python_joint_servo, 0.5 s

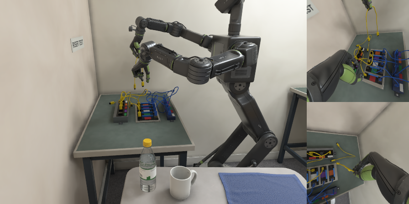R joints 113 34 -101 70 88 -96 70, 575 -254 348, -29 15 -94, 74 -60 -32, 0, tips 15 40 125, 24 49 125, 6 52 125, -10 43 56, -22 42 51. L joints 80 36 -70 88 93 -66 7, 531 63 261, -19 -18 -96, -69 73 0, 16, tips 15 -25 124, 15 -68 125, 6 -43 74, -10 -40 66, -22 -40 59. Torso joints 458. Base. Camera 521 1203 553, -3 -94 -35, -100 4 -1
right.servo_j([1.969, 0.601, -1.756, 1.218, 1.539, -1.675, 1.218])
right.gripper.move(0.000)
right.move_thumb(0.015, 0.040, 0.125)
right.move_index(0.024, 0.049, 0.125)
right.move_middle(0.006, 0.052, 0.125)
right.move_ring(-0.010, 0.043, 0.056)
right.move_little(-0.022, 0.042, 0.051)
left.servo_j([1.404, 0.629, -1.220, 1.544, 1.617, -1.147, 0.131])
left.gripper.move(0.016)
left.move_thumb(0.015, -0.025, 0.124)
left.move_index(0.015, -0.068, 0.125)
left.move_middle(0.006, -0.043, 0.074)
left.move_ring(-0.010, -0.040, 0.066)
left.move_little(-0.022, -0.040, 0.059)
torso.move(0.458)
base.move(0.000, 0.000, 0.000)

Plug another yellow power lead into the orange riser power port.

right.servo_j([1.960, 0.595, -1.729, 1.152, 1.600, -1.712, 1.241])
right.move_thumb(0.016, 0.055, 0.120)
right.move_index(0.022, 0.044, 0.123)
right.move_middle(0.006, 0.047, 0.123)
right.move_little(-0.021, 0.042, 0.051)
left.move_middle(0.006, -0.043, 0.073)
left.move_little(-0.021, -0.040, 0.060)
